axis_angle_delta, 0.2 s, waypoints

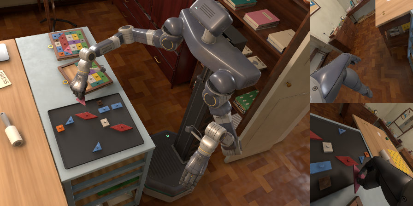R 575 -245 78, 0 0 -100, 72 70 1, 2, tips 15 35 124, 16 60 125, 7 45 64, -10 41 57, -22 41 52. L 310 420 170, 0 0 -100, -87 -50 0, 96, tips 15 12 123, 21 -106 124, 4 -106 125, -13 -107 122, -28 -104 102. Base. Camera 848 786 1296, -39 -52 -75, -88 46 14

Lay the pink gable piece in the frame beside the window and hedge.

right position: -4.0 -8.7 -0.1; rotation: -0.03 0.01 1.00 14.5; gripper: 0.1; thumb: 0.1 0.7 -0.2; index: 0.1 -0.6 -0.2; middle: 0.0 0.0 0.0; ring: 0.0 0.0 0.0; little: 0.1 -0.1 0.1
left position: 0.0 0.0 0.0
base: 0.0 0.0 0.0
